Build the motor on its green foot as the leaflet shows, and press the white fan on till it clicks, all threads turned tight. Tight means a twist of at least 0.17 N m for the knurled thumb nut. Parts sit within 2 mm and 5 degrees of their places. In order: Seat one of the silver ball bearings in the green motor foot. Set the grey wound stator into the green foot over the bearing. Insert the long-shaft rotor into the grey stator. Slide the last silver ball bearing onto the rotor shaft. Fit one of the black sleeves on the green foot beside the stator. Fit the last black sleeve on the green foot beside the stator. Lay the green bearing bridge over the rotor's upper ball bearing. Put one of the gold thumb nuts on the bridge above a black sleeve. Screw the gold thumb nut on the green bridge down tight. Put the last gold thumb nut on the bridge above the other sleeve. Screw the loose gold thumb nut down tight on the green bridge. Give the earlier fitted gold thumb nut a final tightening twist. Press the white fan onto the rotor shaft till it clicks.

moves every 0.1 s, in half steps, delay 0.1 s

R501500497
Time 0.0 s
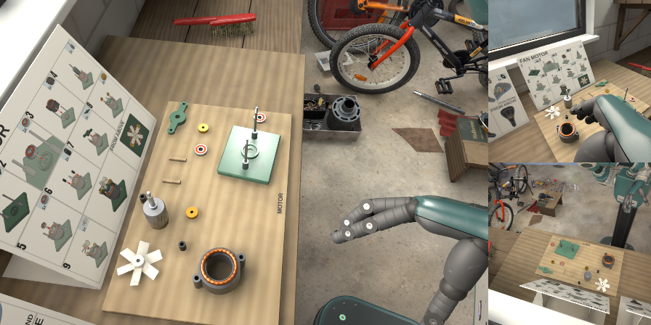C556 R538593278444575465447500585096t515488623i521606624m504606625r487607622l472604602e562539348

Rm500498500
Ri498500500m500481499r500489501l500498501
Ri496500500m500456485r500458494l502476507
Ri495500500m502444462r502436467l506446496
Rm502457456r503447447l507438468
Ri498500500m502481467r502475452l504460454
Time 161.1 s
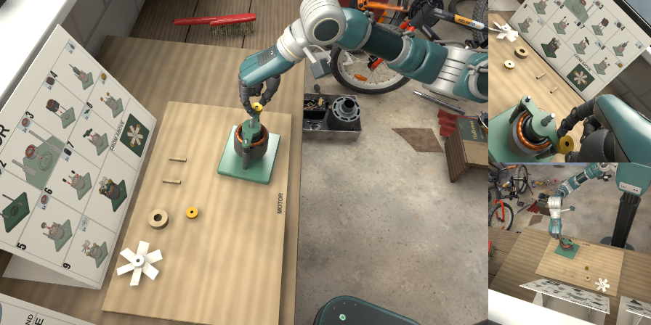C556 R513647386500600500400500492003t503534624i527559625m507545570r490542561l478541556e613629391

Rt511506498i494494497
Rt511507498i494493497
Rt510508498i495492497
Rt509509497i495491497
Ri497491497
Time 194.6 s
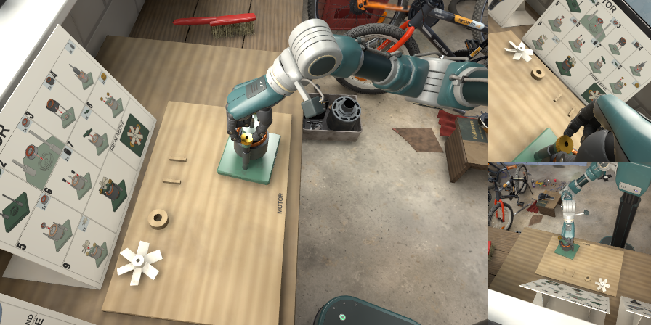C556 R507646366500600501400500492010t515529624i516564626m506545569r490541562l478541556e603632388

Rt499496500i502503500
Rt493499500i507501500
Rt487503500i512497500
Rt485507500i514494500
Rt490508500i509493500
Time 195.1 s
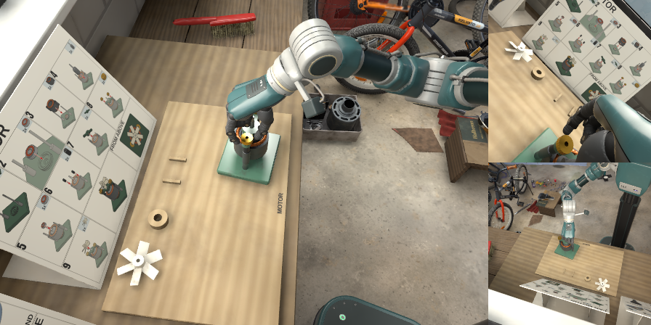C556 R507646365500600501400500492015t509526624i522568626m506545569r490541562l478541557e603632388

Rt498509500i502492499
Rt506510499i496490498
Rt509510498i494489497
Rt509506499i495493498
hold
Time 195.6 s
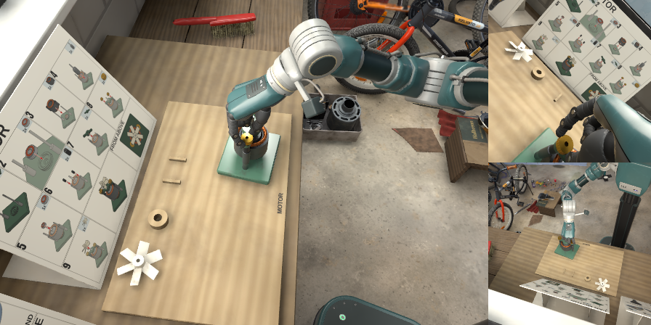C556 R507646365500600501400500492001t502535624i529558626m506545569r490541562l478541557e603632388

Rt509505499i495494497
Rt510506498i495494497
Rt511506498i494494497
Rt510507498i493493498
Rt510508498i493492498
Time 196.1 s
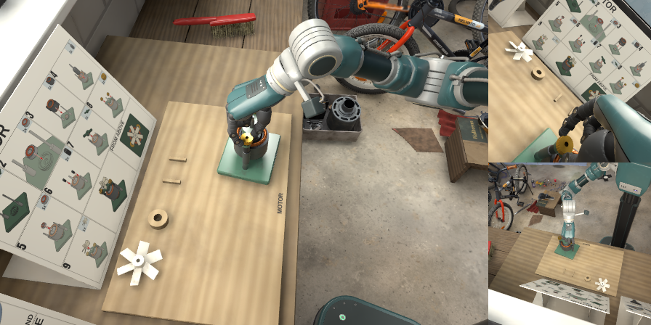C556 R507646365500600500400500492006t507532624i524561626m506545569r490541562l478541557e603632388

Rt509509497
Rt508510497i497490497
Rt503498499i498501499
Rt501495500i499504500
Ri501505500
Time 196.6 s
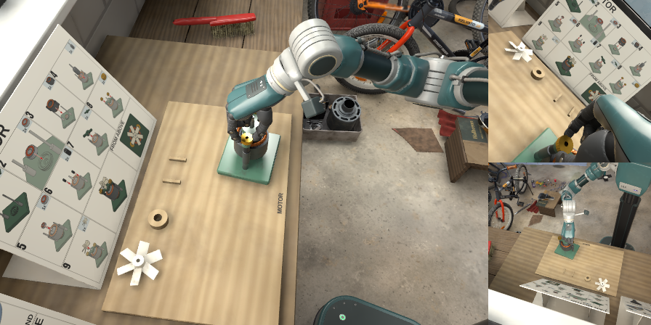C556 R507646366500600501400500492010t515529624i515564626m506545569r490541562l478541557e603632388

Rt495497500i505503500
Rt489501500i510499500
Rt485505500i513495500
Rt487507500i511493500
Rt495509500i505492499
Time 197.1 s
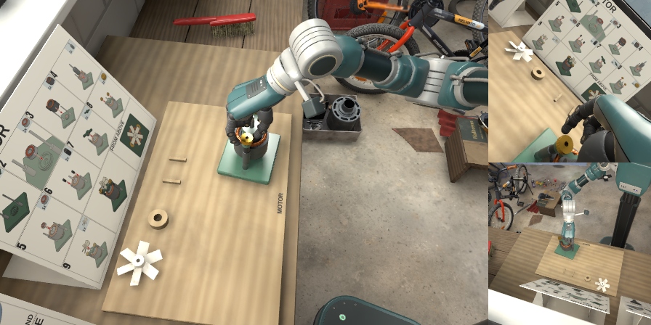C556 R507646365500600501400500492014t505527624i525567626m506545569r490541562l478541557e603632388

Rt503510499i498490498
Rt508511499i494489497
Rt509507499i495492498
Rt509505500
Rt510505499i496494498
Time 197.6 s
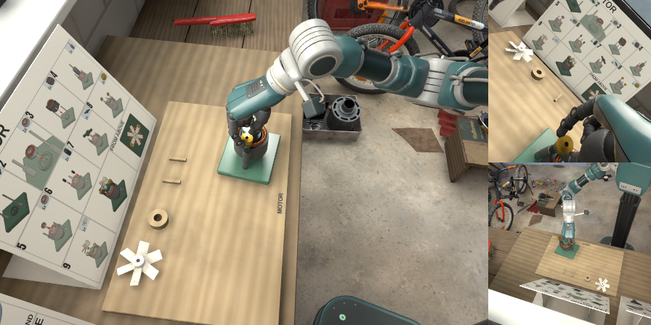C556 R507646365500600500400500492001t501536624i528559625m506545569r490541562l478541557e603632388

Rt510505499i495494498
Rt510506498i493494497
Rt510506498i493493497
Rt511507498i494493497
Rt510509497i495492497
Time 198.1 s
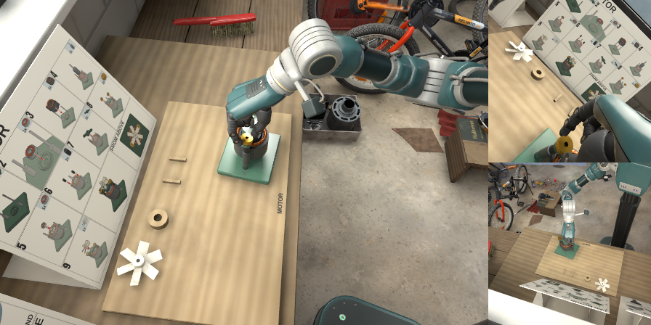C556 R507646365500600500400500492007t507531624i522562626m506545569r490541562l478541557e603632388

Rt509510497
Rt504499500i497500500
Rt502496500i498503500
Rt501495500i499504500
Rt497496499i502503499
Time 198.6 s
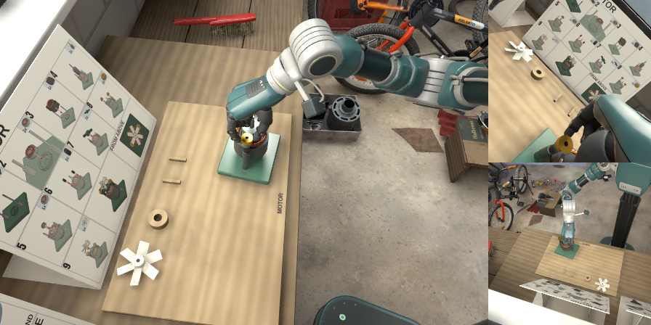C556 R507646365500600500400500492012t515528624i515566626m506545569r490541562l478541557e603632388

Rt491499500i508501500
R501500497t486504500i513497500
Rt486507500i514493500
Rt492508500i508492500
Rt500509500i500491499
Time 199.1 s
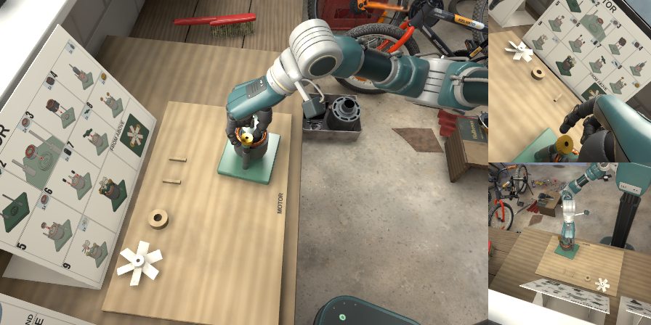C556 R507646365500600501400500492012t502528624i528565626m506545569r490541562l478541557e603632388

Rt507511499i495490498
Rt509511498i494490497
Rt509506499i496493498
Ri495494498
Rt509505499i495494498
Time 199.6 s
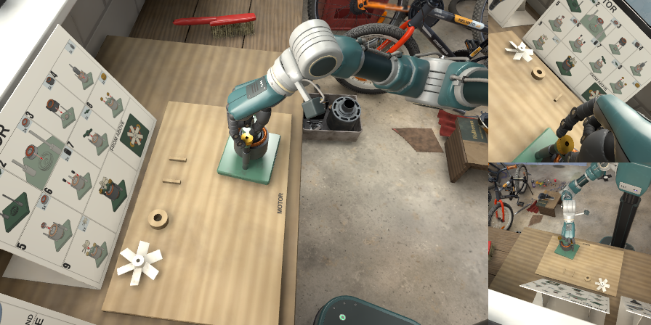C556 R507646365500600500400500492001t502535624i528558626m506545569r490541562l478541557e603632388

Rt510506498i494494497
Rt511507498i494494497
Rt511507498i494493497
Rt510509497i494492497
Rt509509497i495491497
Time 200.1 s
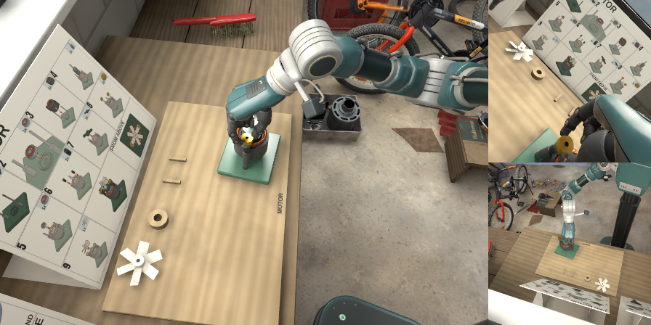C556 R507646365500600500400500492008t509531624i522563626m506545569r490541562l478541557e603632388

hold
Rt502498500i498502500
Rt501495500i500505500
Rt499495500
Rt494497500i506502500
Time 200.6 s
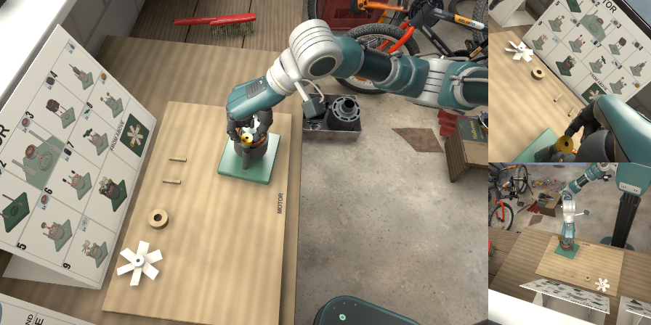C556 R507646365500600501400500492013t515528624i515566626m506545569r490541562l478541557e603632388

Rt488502500i511498500
Rt485506500i514494500
Rt489508500i510492500
Rt497509499i504492499
Rt505510499i497490498
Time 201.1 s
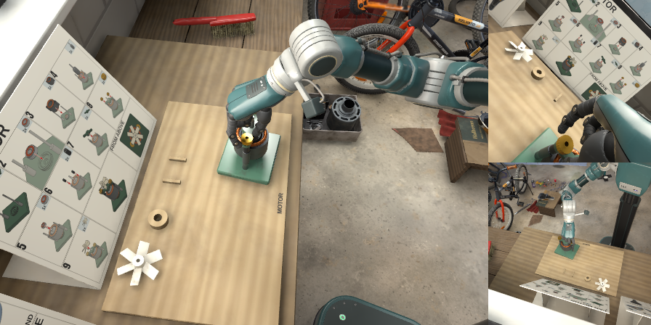C556 R507646365500600501400500492010t500529625i530564626m506545569r490541562l478541557e603632388

Rt508511499i494490498
Rt509506500i495493498
Ri495494498
Rt509505499
Rt509506498i494494497
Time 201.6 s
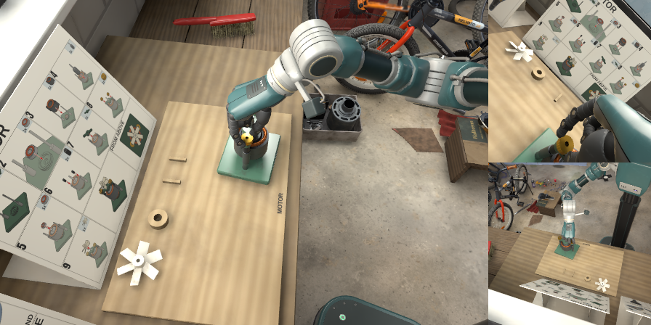C556 R507646365500600501400500492002t503534625i528559626m506545569r490541562l478541557e603632388

Rt510506498i494494497
Rt510507497i493494497
Rt511508497i494493497
Rt510509497i495492497
hold
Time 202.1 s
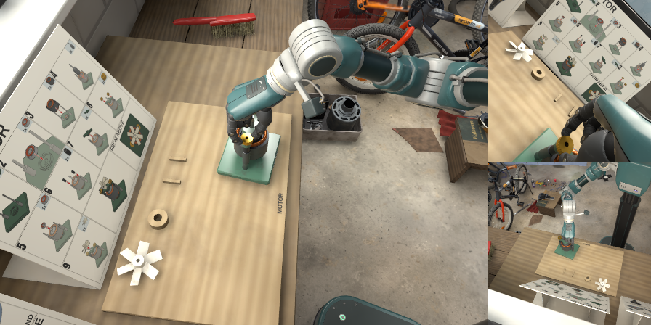C556 R507646365500600500400500492009t510530624i520563626m506545569r490541562l478541557e603632388

Rt503499500i498501500
Rt501496500i499504500
Rt500495500i499504500
Rt496497500i503503500
Rt490500500i509500500
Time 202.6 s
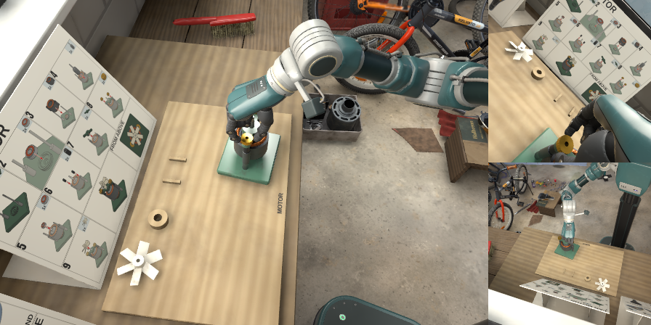C556 R507646365500600501400500492014t515527624i515567626m506545569r490541562l478541557e603632388

Rt486505500i514495500
Rt487507500i513493500
Rt493508500i506492500
Rt502509500i499491499
Rt507511499i494489498
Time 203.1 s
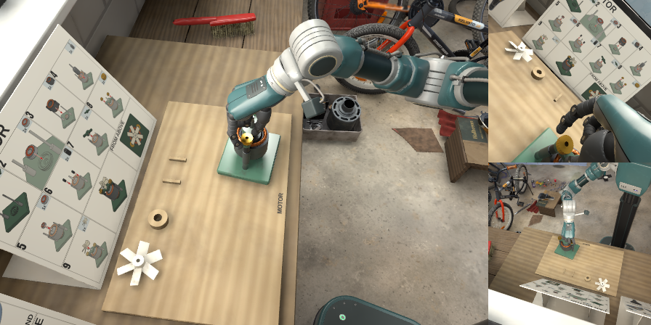C556 R507646365500600501400500492007t500531624i531562626m506545569r490541562l478541557e603632388

Rt510507500
Rt508506499
Rt509505499i496494497
Rt509506498i494494497
Rt510506498i494494497
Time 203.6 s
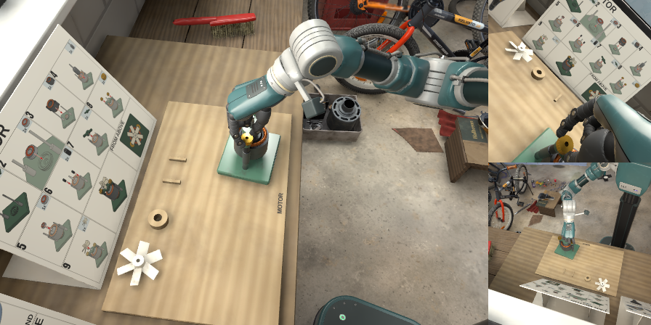C556 R507646365500600500400500492003t503534624i528559626m506545569r490541562l478541557e603632388

Rt510507498i493494497
Rt511508497i494493497
Rt510509497i494492497
Rt509509497i496491497
Rt504500500i496500500
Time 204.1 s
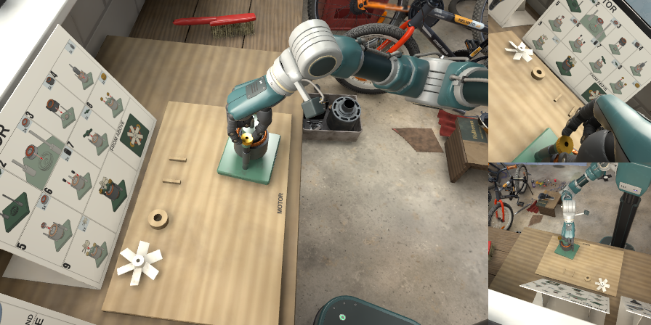C556 R507646365500600500400500492009t512530624i519564626m506545569r490541562l478541557e603632388

Rt502497500i498502500
Rt501495500i499505500
Rt499496500i502503500
Rt492499500i507501500
Rt487503500i512497500
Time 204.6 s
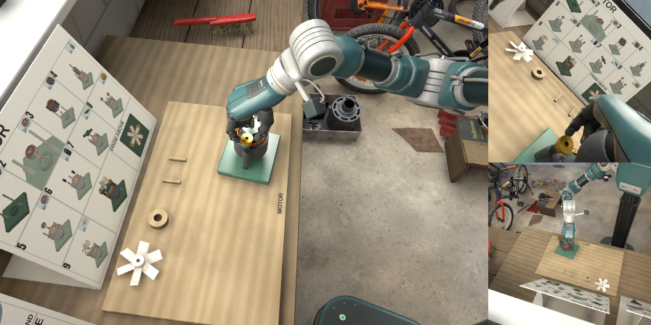C556 R507646365500600501400500492016t515526624i515568626m506545569r490541562l478541557e603632388

Rt485507500i514494500
Rt490508499i509493499
Rt498509500i502492499
Rt506510499i496490498
Rt509510499i494489498
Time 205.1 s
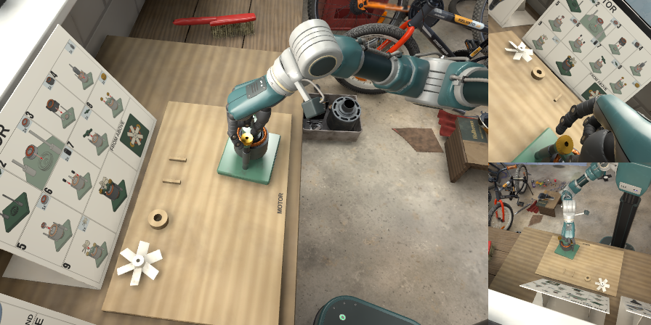C556 R507646365500600501400500492005t499533624i530561625m506545569r490541562l478541557e603632388

Rt509506499i495493498
Rt509505499
Rt509505499i495494497
Rt510506498i495494497
Rt510506498i493494497
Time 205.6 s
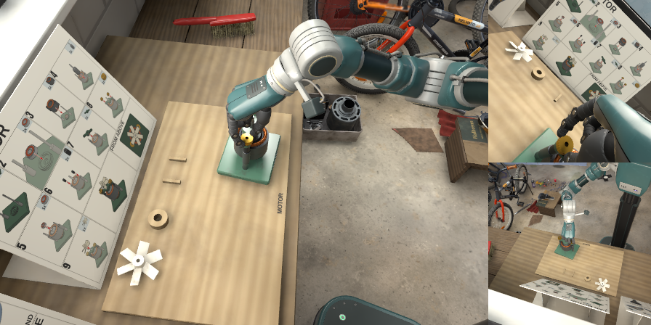C556 R507646365500600500400500492004t504533624i527559626m506545569r490541562l478541557e603632388

Rt511507497i494493497
Rt511508497i494492497
Ri495491497
Rt507510497
Rt503499500i498501500
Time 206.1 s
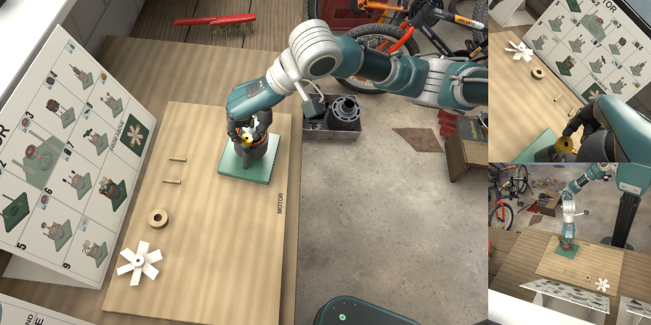C556 R507646365500600500400500492010t513530624i517564626m506545569r490541562l478541557e603632388

Rt501496500i500504500
Rt500495500i501504500
Rt495497500i505503500
Rt489501500i510499500
Rt485505500i513495500
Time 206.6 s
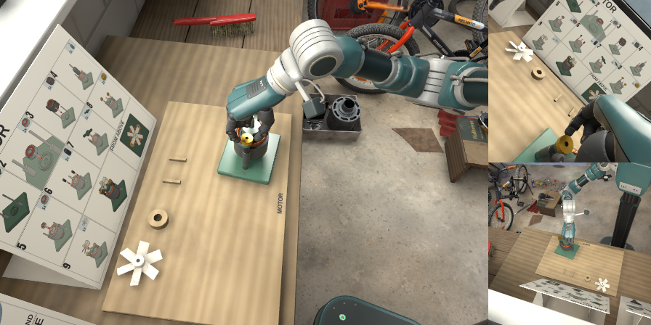C556 R507646365500600501400500492016t515525624i517568626m506545569r490541562l478541557e603632388

Rt487507500i511493500
Rt495508500i505492500
Rt503510500i498491499
Rt508511499i494489497
Rt509507500i495492498
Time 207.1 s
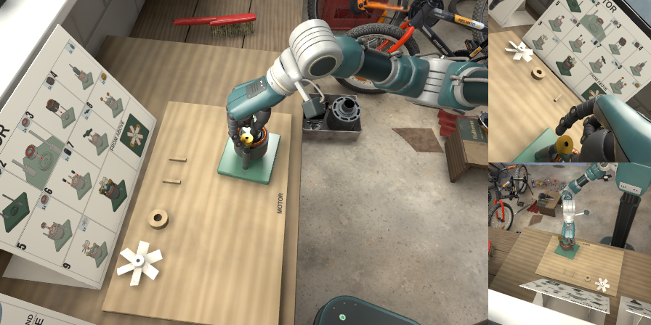C556 R507646365500600501400500492003t500534624i530559626m506545569r490541562l478541557e603632388

Rt509506499
Rt509505499i495494498
Rt509505498
Rt510506498i494494497
Rt511507498i494493497
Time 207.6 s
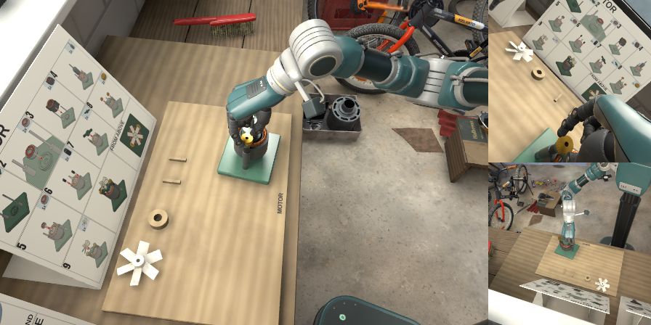C556 R507646365500600500400500492005t504533624i526560626m506545569r490541562l478541557e603632388

Rt511508498i494493497
Rt510509497i494492497
Rt509510497
Rt503499499i496500499
Rt502496500i499503500
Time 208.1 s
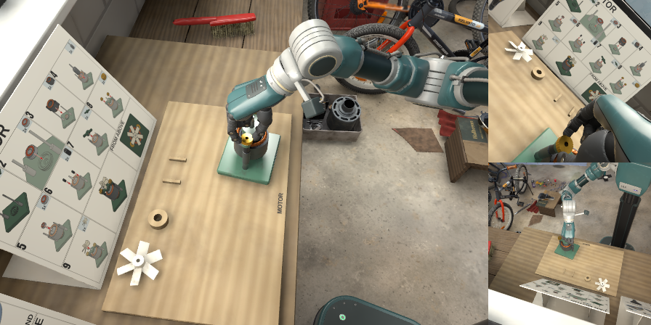C556 R507646365500600501400500492010t514530624i517564626m506545569r490541562l478541557e603632388

Rt500495500i499504500
Rt498496500i503503500
Rt492499500i508500500
Rt487504500i513496500
Rt486507500i513494500
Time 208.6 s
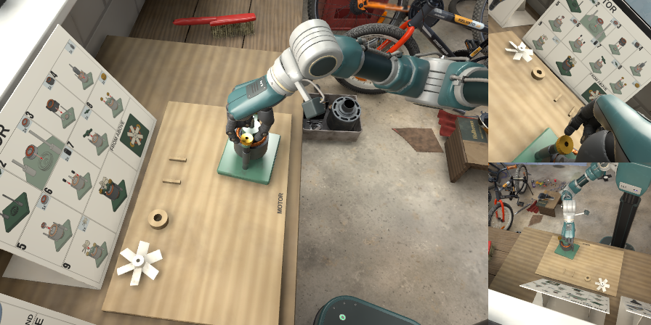C556 R507646365500600501400500492017t513525624i518568626m506545569r490541562l478541557e603632388

Rt492508500i508493500
Rt500509500i501492499
Rt506511499i495489498
Rt508510499i494489497
Rt508506499i495493498
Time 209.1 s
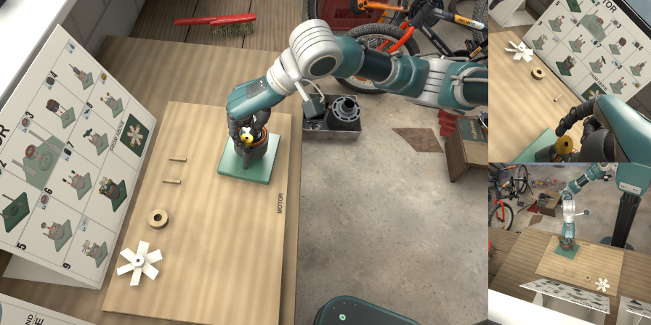C556 R507646365500600501400500492002t502535624i529558626m506545569r490541562l478541557e603632388

Rt508505499i495494497
Rt509505498i494495497
Rt510506498i494494497
Rt510507498i494494497
Rt510508498i494493498
